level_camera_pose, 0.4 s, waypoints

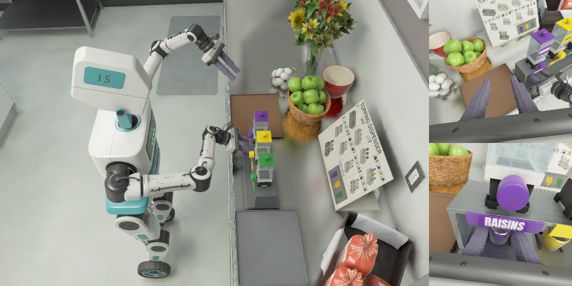R 162 1326 986, 89 45 0, 0 0 -100, 46. L 53 1042 1203, 67 69 -27, -37 0 -93, 45. Base. Camera 2283, -3 79 61, 100 4 0
R541832496589545500500500400046 L513761551567569473463500407045 B500500500

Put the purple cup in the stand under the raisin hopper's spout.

R540832496589545500500500400068
